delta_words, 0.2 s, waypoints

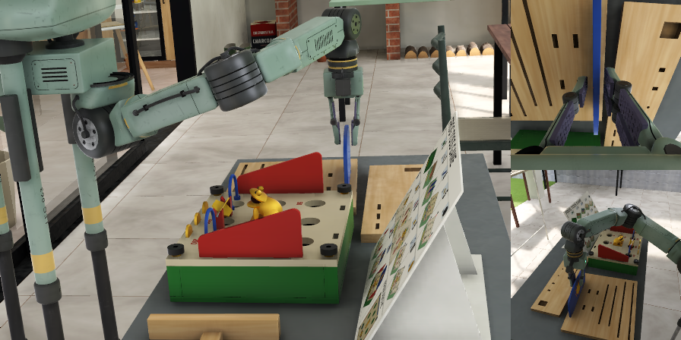R 164 487 1820, 0 100 0, 99 0 -12, 24. Base. Camera 611, -2 29 96, 100 7 0

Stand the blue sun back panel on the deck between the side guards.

R down 7 tipaway 0 B500500500
